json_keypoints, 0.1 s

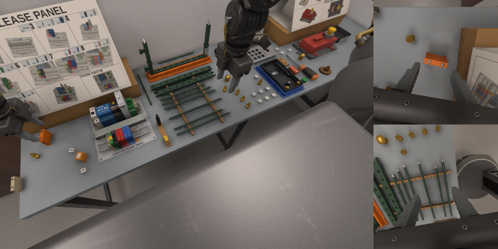R 401 -320 976, 0 0 -100, -100 -1 0, 59. L 583 344 865, -1 0 -100, 97 -24 -1, 59. Base. Camera 109 -29 1387, 43 -21 -88, -44 -90 0
{"right": {"points": [401.4, -320.7, 1095.6, 440.7, -319.6, 975.4, 361.3, -320.7, 975.7]}, "left": {"points": [583.4, 344.1, 985.5, 620.8, 334.4, 865.2, 544.2, 352.9, 865.7]}, "base": [0.0, 0.0, 0.000]}

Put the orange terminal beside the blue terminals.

{"right": {"points": [401.6, -320.7, 1095.3, 440.8, -319.5, 975.2, 361.5, -320.6, 975.4]}, "left": {"points": [582.6, 344.4, 979.3, 620.4, 335.3, 859.1, 544.0, 354.5, 859.5]}}
